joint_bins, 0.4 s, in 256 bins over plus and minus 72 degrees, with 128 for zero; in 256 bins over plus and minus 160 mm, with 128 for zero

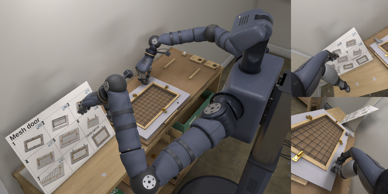R joints 80 38 -93 69 120 -59 -65, 603 -164 919, 0 0 -100, 11 99 0, 10, tips 15 34 124, 23 58 125, 6 60 125, -10 43 56, -22 41 51. L joints 56 70 -21 116 73 -97 32, 481 373 1169, 0 0 -100, -100 0 0, 96, tips 15 12 123, 21 -106 124, 4 -106 125, -13 -107 122, -28 -104 102. Torso joints 723. Base. Camera -81 951 1954, 39 -64 -66, -85 -52 0

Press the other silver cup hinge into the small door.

124 126 129 123 128 128 124 0 128 129 128 128 127 128 128 128 128 128 128 128 128 128 128 129 127 127 127 127 128 128 255 128 128 128 128 128 128 128 128 128 128 128 128 128 128 128 128 128 128 128
